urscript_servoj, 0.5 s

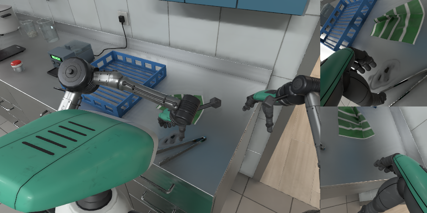R joints 122 51 -79 76 110 -80 -27, 633 -229 124, 0 0 -100, 57 82 0, 96, tips 15 -12 123, 21 106 124, 4 106 126, -13 107 122, -28 104 102. L joints 150 9 -104 100 104 -106 135, 469 0 88, 0 1 -100, -58 -82 -1, 58, tips 15 -11 124, 21 -83 126, 4 -83 125, -12 -84 122, -27 -85 109. Torso joints 105. Camera 34 -266 652, 60 45 -66, 55 -83 -7
servoj([2.1269, 0.8915, -1.3752, 1.3273, 1.9231, -1.3911, -0.4712]) # right
rq_move(0) # right
set_thumb([0.015, -0.012, 0.123]) # right
set_index([0.021, 0.106, 0.124]) # right
set_middle([0.004, 0.106, 0.126]) # right
set_ring([-0.013, 0.107, 0.122]) # right
set_little([-0.028, 0.104, 0.102]) # right
servoj([2.6211, 0.1620, -1.8198, 1.7511, 1.8152, -1.8553, 2.3544]) # left
rq_move(102) # left
set_thumb([0.015, -0.011, 0.124]) # left
set_index([0.021, -0.083, 0.126]) # left
set_middle([0.004, -0.083, 0.125]) # left
set_ring([-0.012, -0.084, 0.122]) # left
set_little([-0.027, -0.085, 0.109]) # left
set_torso([0.105])

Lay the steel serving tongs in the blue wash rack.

servoj([2.1265, 0.8902, -1.3756, 1.3265, 1.9224, -1.3908, -0.4713]) # right
servoj([2.5602, 0.0432, -1.8486, 1.6647, 1.8380, -1.8432, 2.4787]) # left
set_thumb([0.015, -0.010, 0.124]) # left
set_middle([0.004, -0.084, 0.125]) # left
